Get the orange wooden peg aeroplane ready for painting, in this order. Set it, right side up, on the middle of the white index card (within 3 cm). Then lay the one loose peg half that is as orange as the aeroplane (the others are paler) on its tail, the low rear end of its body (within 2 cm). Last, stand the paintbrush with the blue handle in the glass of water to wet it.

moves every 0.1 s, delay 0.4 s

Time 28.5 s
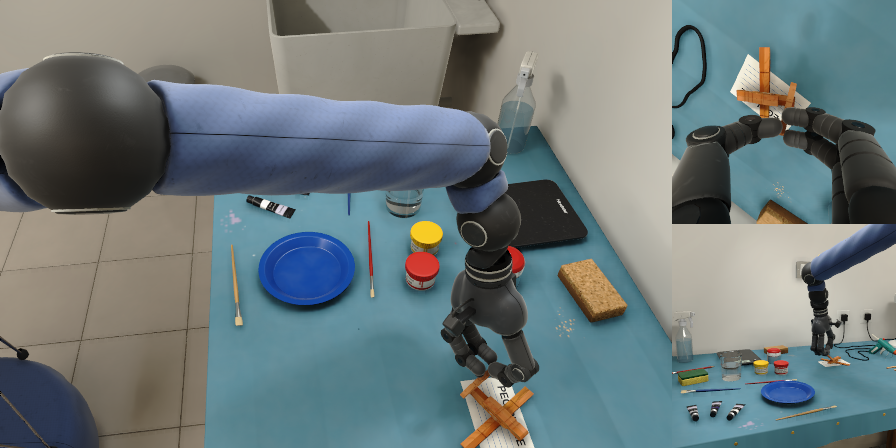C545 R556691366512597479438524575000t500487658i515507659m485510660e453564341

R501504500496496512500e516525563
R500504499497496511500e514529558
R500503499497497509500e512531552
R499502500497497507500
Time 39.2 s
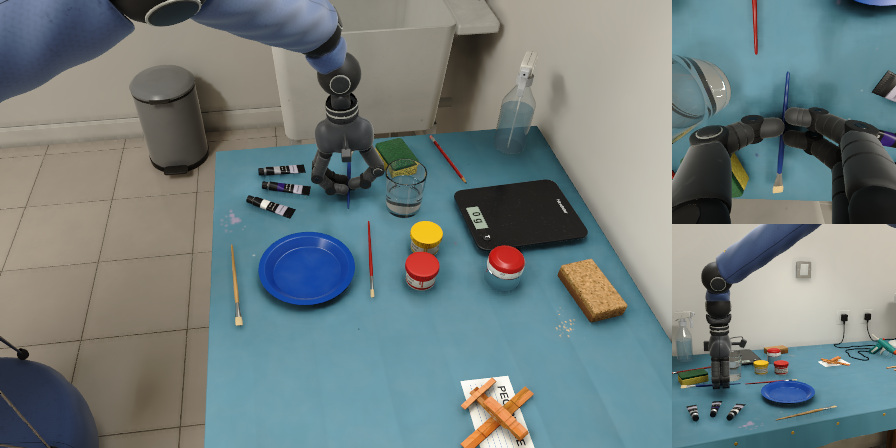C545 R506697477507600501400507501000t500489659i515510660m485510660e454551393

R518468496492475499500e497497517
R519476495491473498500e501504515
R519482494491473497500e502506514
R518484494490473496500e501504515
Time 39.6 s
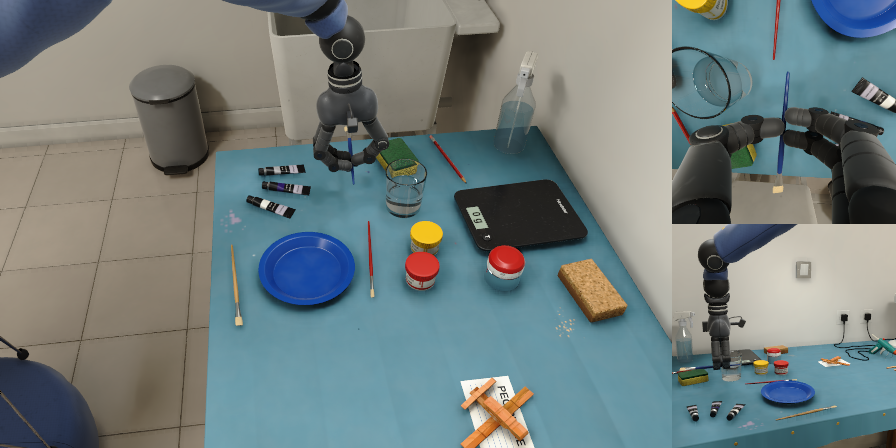C545 R507682477507600499400507494000t500489659i515510660m485510660e450543393

R519485495490473495500e500503514
R519485495489474493500e499502512
R521485493489476490500e500502507
R522484493489477488500e498497507
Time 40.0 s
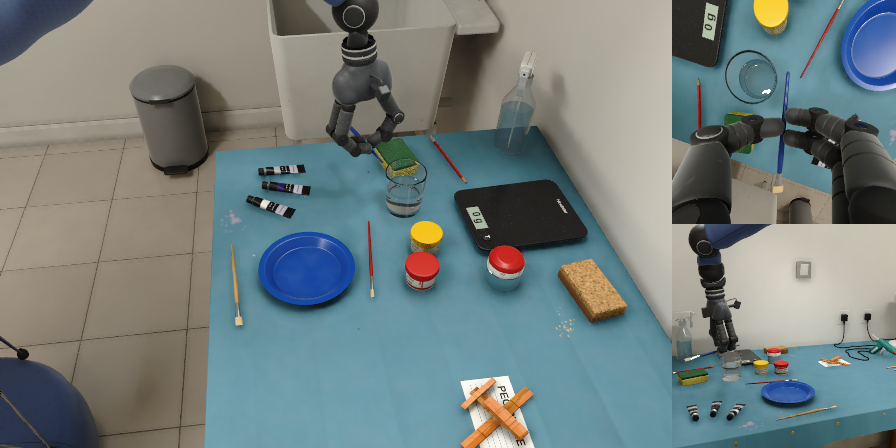C545 R516670474512599490411506454000t500489659i515510660m485510660e449541397

R523483492488478485500e499498504
R524482493488480482500e500500500
R524483492488483480500e503505496
R525483492489486478500e505508496
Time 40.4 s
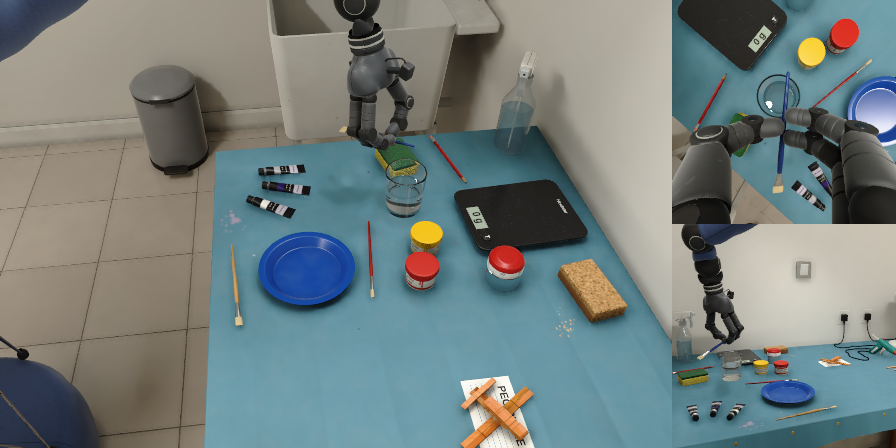C545 R525664472526595483435504424000t500489659i515510660m485510660e448541400

R524484492491488477500e503504500
R521486493492490478500e503505501
R517487494494492480500e507512496
R514490495496494483500e508514496
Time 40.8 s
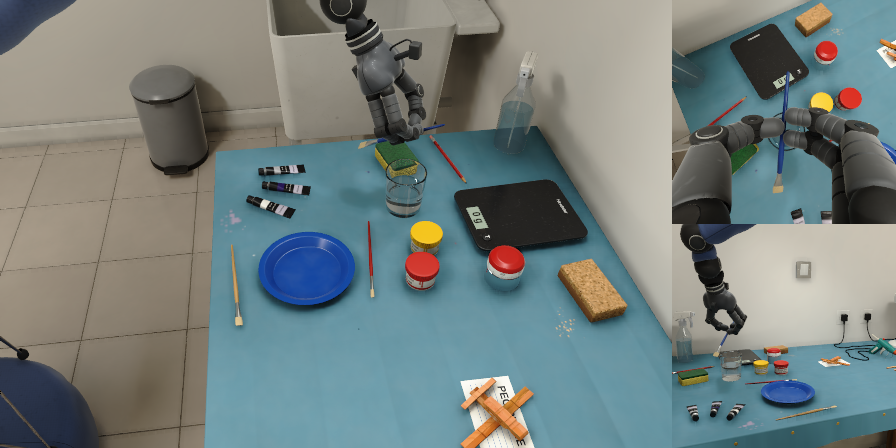C545 R537657468553582479460502408000t500489659i515510660m485510660e448539399

R511492495497496487500e505509500
R505494498499498492500
hold
hold
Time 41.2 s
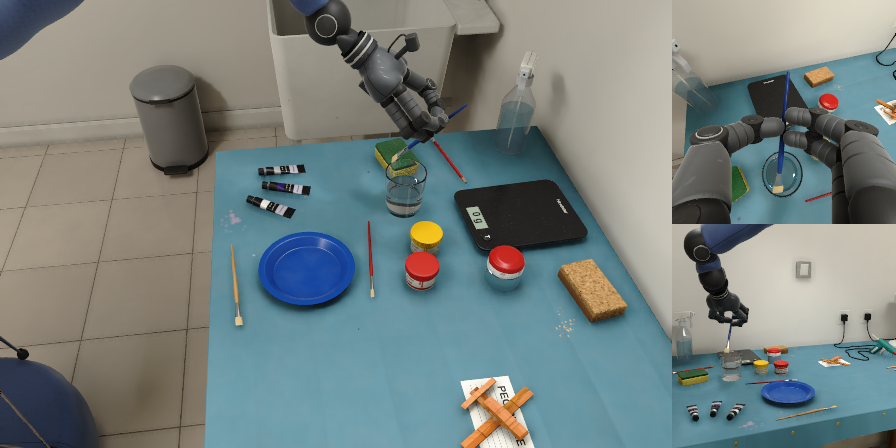C545 R547651466577561480475500403000t500489659i515510660m485510660e449541397

hold
hold
hold
R499499500
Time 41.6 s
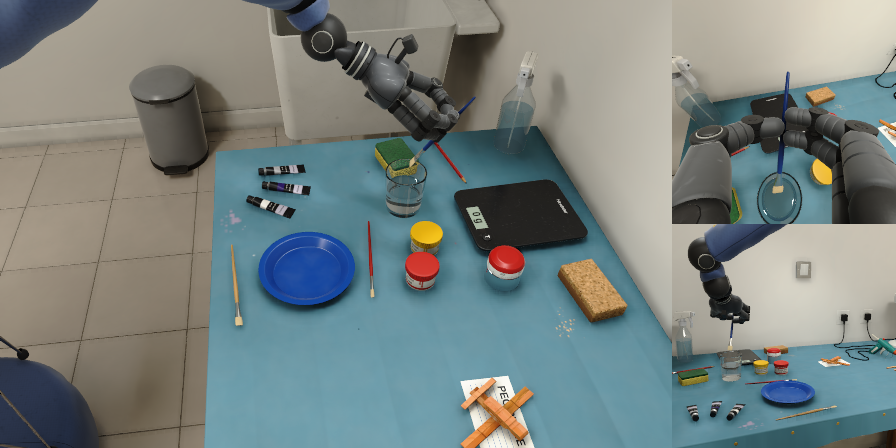C545 R550649464584550482478501402000t500489659i515510660m485510660e449542396

hold
hold
Rt500501499i500498498m500497498
hold
hold
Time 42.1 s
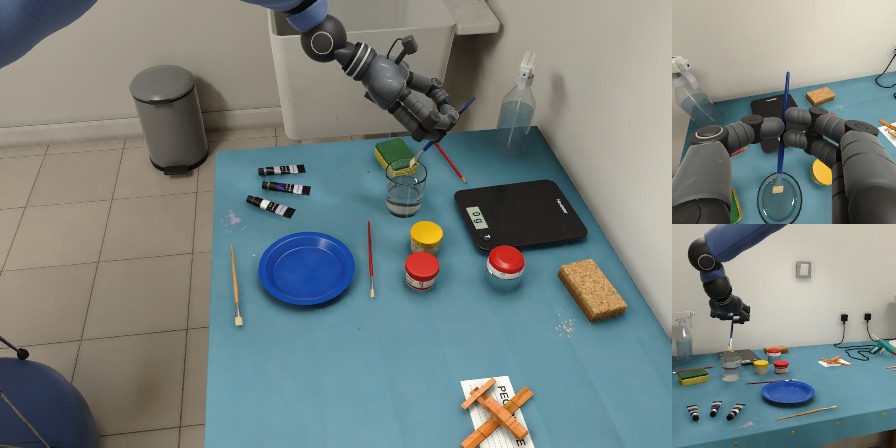C545 R551649464585550482478501402000t500489659i515510660m485510660e449542396

R496508500
R493518500499500500500
R490527500
R490529501
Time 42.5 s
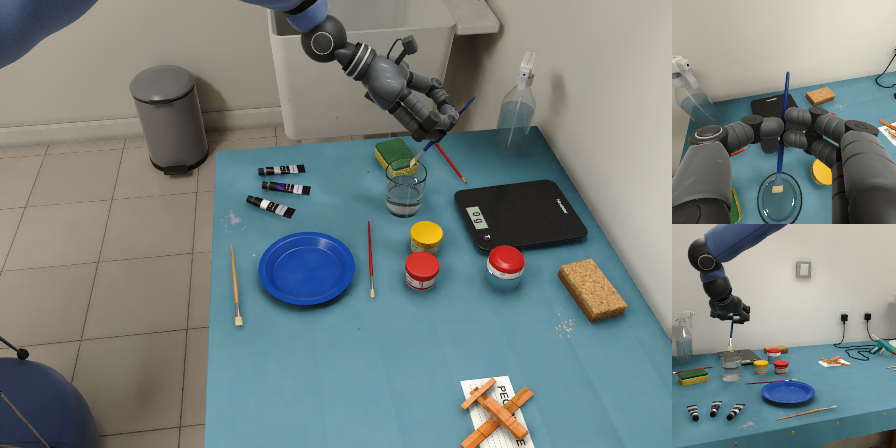C545 R551649464585550482478501402000t500488659i515510659m485510660e449542397

R490529500
R490525500
R491522500e507516507
R493517500e506514505
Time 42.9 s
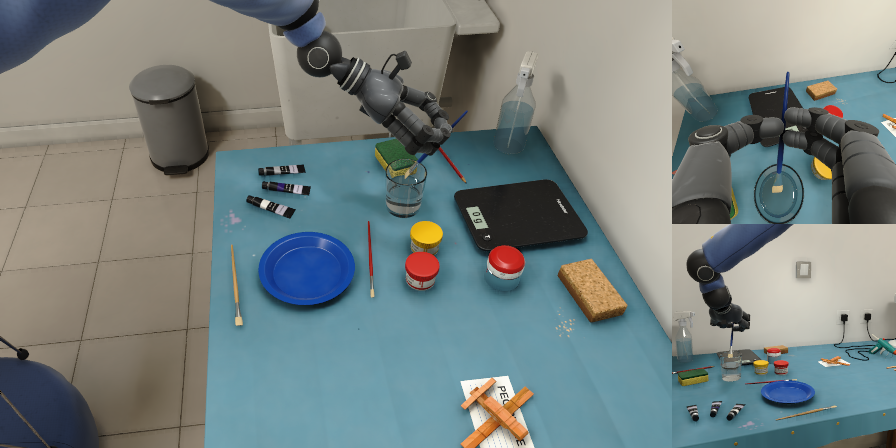C545 R549656465585550481478500402000t500488659i515510659m485510660e450545400

R495513500e505512505
R495508500499499500500e503509505
R496504500
R498500500500500500500
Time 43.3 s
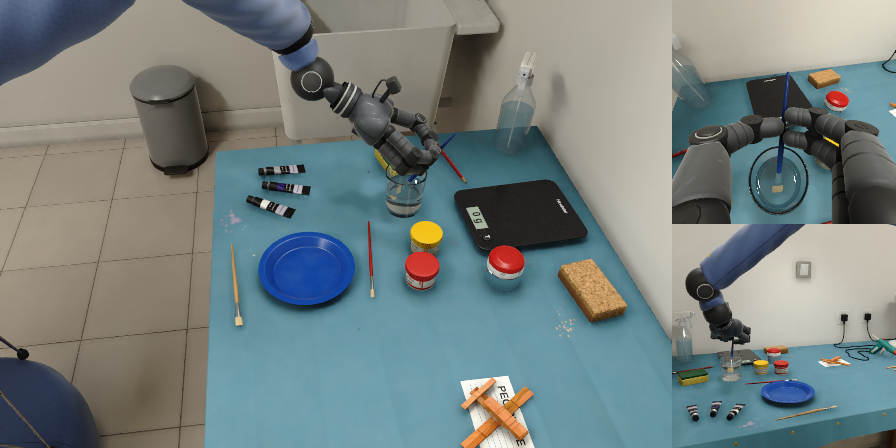C545 R545668465585550481478500402000t500488659i515510659m485510660e453550404

R499498500
hold
Rm500498499
Rt500501500i500499500m500499500
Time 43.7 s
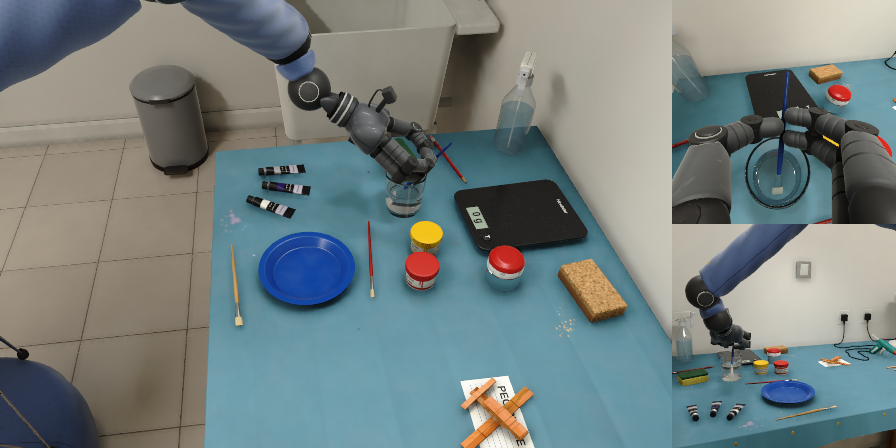C545 R544673465585550481479499402000t500488659i515510659m485510659e453552406

Rt500499500i500501500m500501500
Rt500497500i500502500m500502500
Rt500496500i500504500m500504500
Rt500492500i500508500m500508500
Rt500485500i500516500m500516500
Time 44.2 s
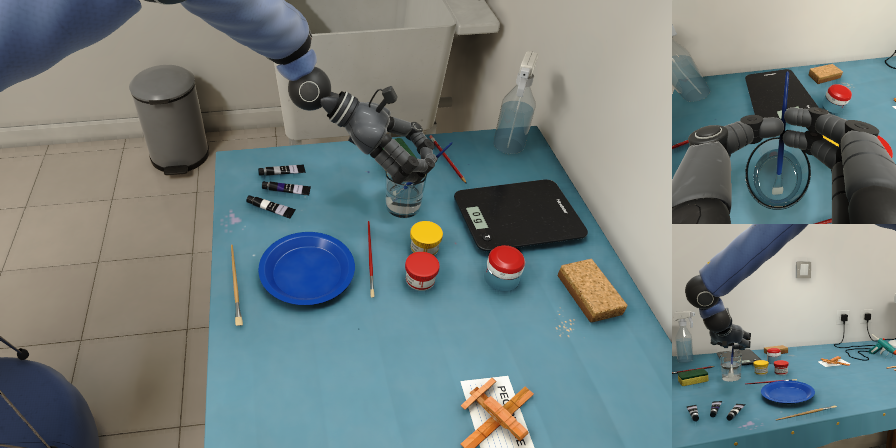C545 R544673465585550481479499402000t500488659i515510659m485510660e453553406

Rt500480501i500521500m500520500
Rt500484501i500517501m500517500
hold
hold
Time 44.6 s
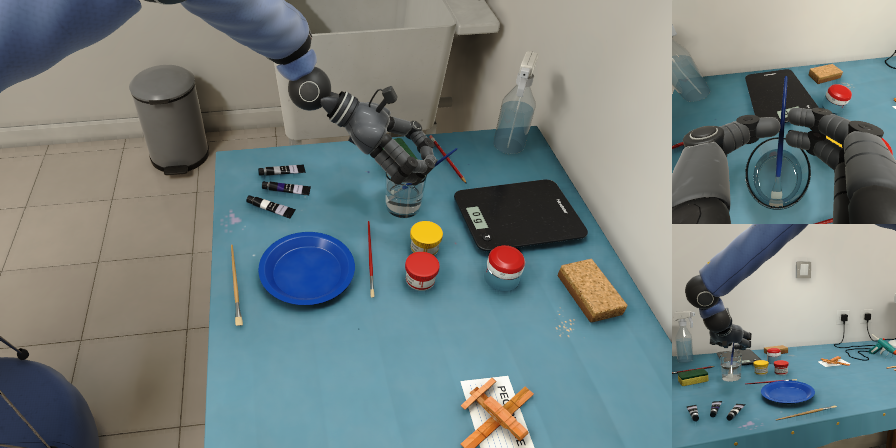C545 R544673465585550481479499402011t500482659i515515659m485515660e453553406

hold
Rt500500499
R499497500
R498496500
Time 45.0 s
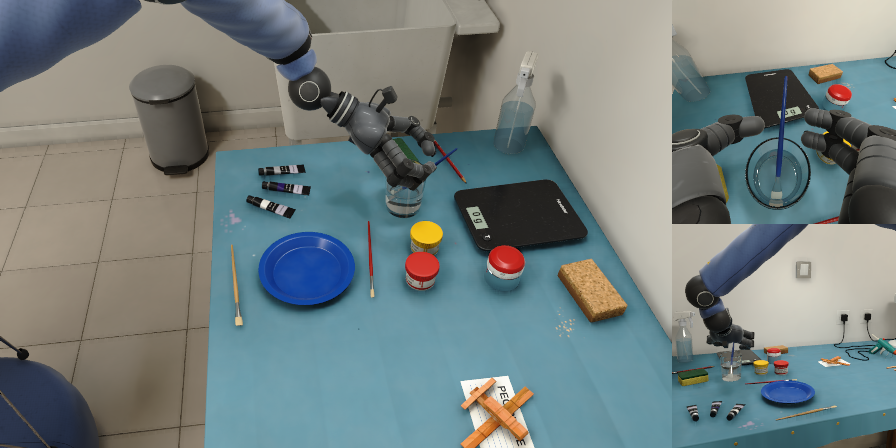C545 R544673465585550481479499402047t500464660i515534660m485533660e453553406

R494492501
R489487502
R483480504500500501500
R478473505501500503500
R475466506502500507500
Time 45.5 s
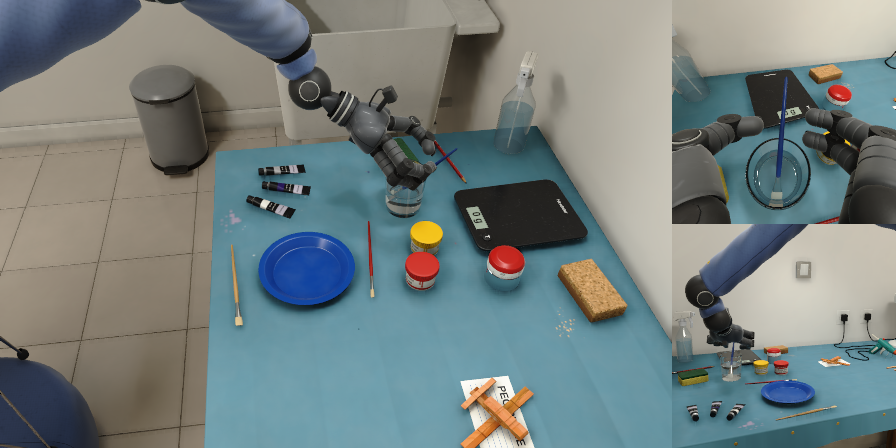C545 R544673465585550481479500402048t500464659i515534660m485534660e453552406

R474462505502501511500e493481475
R477464505502501512500e495485474
R482471504502501512500
R487477503502500511500
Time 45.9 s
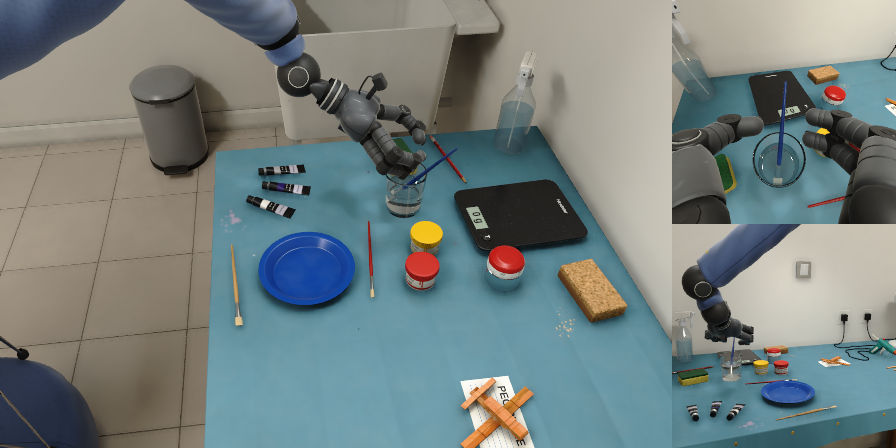C545 R538666466584552482479500402048t500464659i515534660m485534660e451547404

R491483502502500509500
R494489501
hold
hold
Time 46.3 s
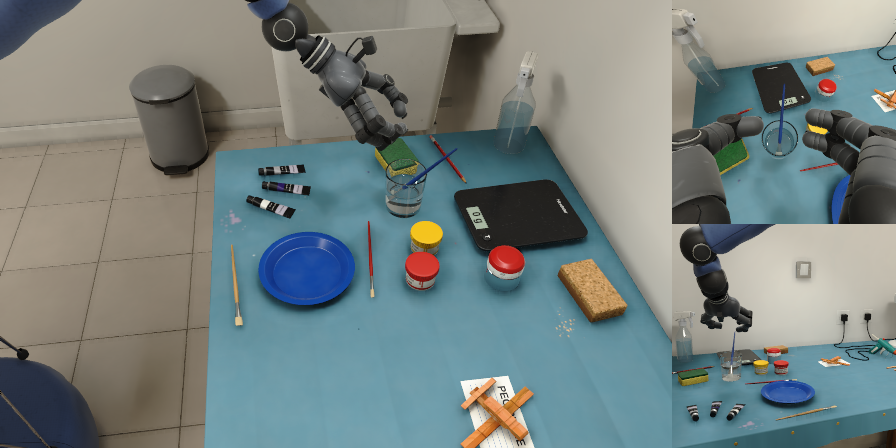C545 R528652468575564483479500402048t500464659i515534660m485534660e448539393

R499498500
hold
hold
hold
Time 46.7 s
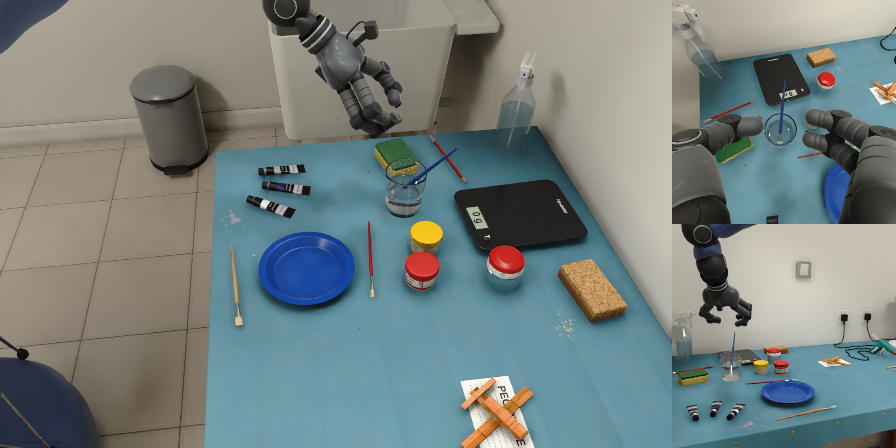C545 R526648469569571485479500402048t500464659i515534660m485534660e447537389

hold
hold
hold
hold
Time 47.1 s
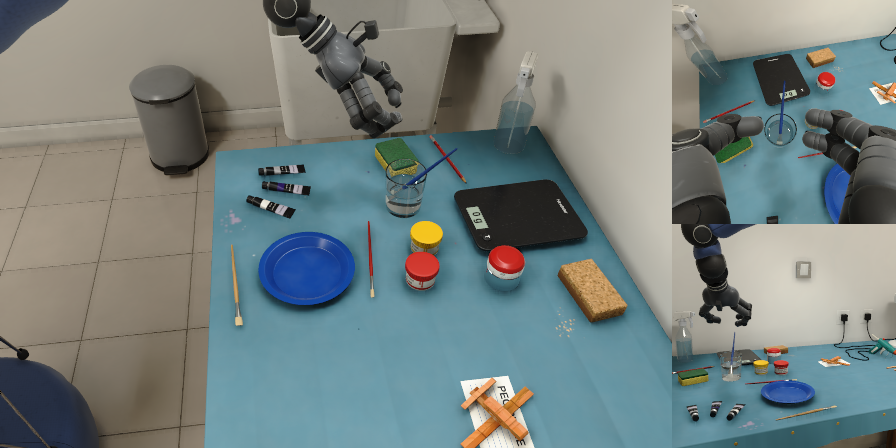C545 R526648469569571485479499402048t500464659i515534660m485534660e447537389

hold
hold
hold
hold
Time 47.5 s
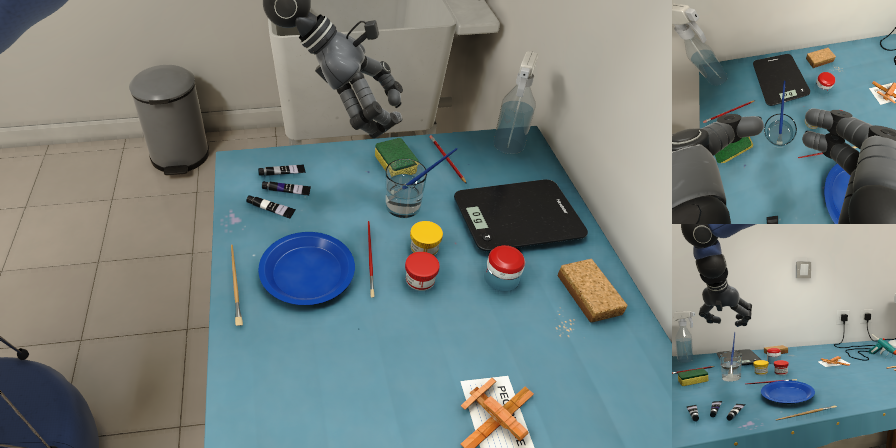C545 R526648469569571485479499402048t500464659i515534660m485534660e447537389

done
